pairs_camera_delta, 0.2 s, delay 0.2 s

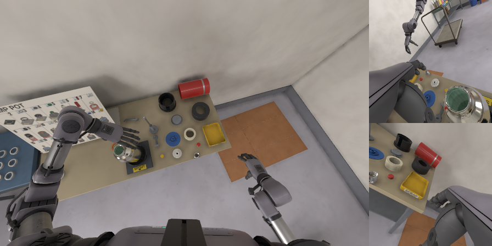R 341 253 708, 0 34 94, -13 -93 34, 96, tips 15 -12 123, 26 105 124, 5 106 125, -16 106 122, -40 102 103. L -319 92 618, -3 37 93, -96 -27 8, 96, tips 15 37 107, 29 -132 104, 5 -134 105, -19 -133 102, -45 -125 82. Base. Camera 924, 0 -34 -94

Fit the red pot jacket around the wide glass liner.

R: position x=+1 y=-2 z=+0 | L: position x=+1 y=-1 z=+0 thumb thumb_x=+0 thumb_y=+0 thumb_z=+0 index index_x=+0 index_y=+0 index_z=+0 middle middle_x=+0 middle_y=+0 middle_z=+0 ring ring_x=+0 ring_y=+0 ring_z=+0 little little_x=+0 little_y=+0 little_z=+0 | base forward=+73 left=-27 turn_left=-10.9
